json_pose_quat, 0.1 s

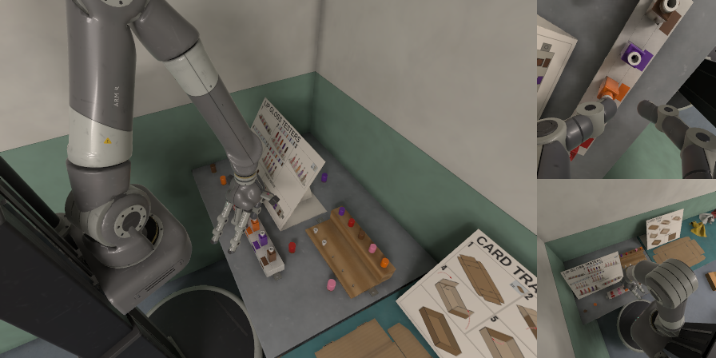R 359 -51 113, -5 -1 -100, -98 -19 5, 23, tips 0 -23 174, 30 120 161, 0 23 178, -30 124 157. Base. Camera 47 -483 831, 47 51 -72, 71 -70 -3
{"arm": {"position": [0.359, -0.051, 0.113], "rotation": [0.020, 0.770, -0.637, -0.015], "gripper": 0.023, "thumb": [0.000, -0.023, 0.174], "index": [0.030, 0.120, 0.161], "middle": [0.000, 0.023, 0.178], "ring": [-0.030, 0.124, 0.157]}, "base": [0.000, 0.000, 0.000]}

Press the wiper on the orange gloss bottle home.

{"arm": {"position": [0.357, -0.051, 0.104], "rotation": [0.023, 0.770, -0.638, -0.018], "gripper": 0.025, "thumb": [0.000, -0.026, 0.177], "index": [0.030, 0.124, 0.158]}}
